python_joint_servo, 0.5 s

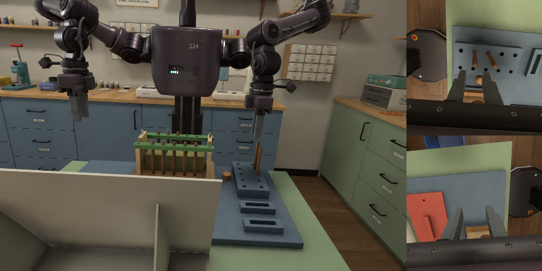R joints 134 51 -129 109 -79 23 51, 460 -275 214, 0 0 -100, -100 0 0, 36. L joints 137 51 -136 119 -70 20 60, 423 255 176, 0 -1 -100, 100 0 0, 26. Torso joints 724. Base. Camera 1146 89 409, -94 0 -33, -2 100 5
right.servo_j([2.331, 0.892, -2.246, 1.898, -1.379, 0.406, 0.887])
right.gripper.move(0.036)
left.servo_j([2.384, 0.893, -2.378, 2.079, -1.222, 0.357, 1.047])
left.gripper.move(0.026)
torso.move(0.724)
base.move(0.000, 0.000, 0.000)

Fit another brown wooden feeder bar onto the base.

right.servo_j([2.333, 0.892, -2.245, 1.898, -1.381, 0.407, 0.887])
left.servo_j([2.336, 0.938, -2.354, 2.066, -1.252, 0.310, 1.004])
torso.move(0.723)
